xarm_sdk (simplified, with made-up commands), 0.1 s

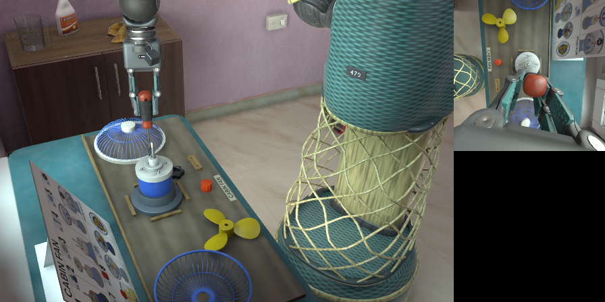R 758 -235 266, 15 15 -98, 76 -64 2, 29. Camera 1384 551 864, -61 -53 -59, -66 75 2
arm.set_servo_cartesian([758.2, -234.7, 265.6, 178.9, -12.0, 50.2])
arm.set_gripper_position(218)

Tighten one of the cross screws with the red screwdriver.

arm.set_servo_cartesian([753.0, -229.5, 260.3, 180.0, -11.0, 24.5])
arm.set_gripper_position(145)
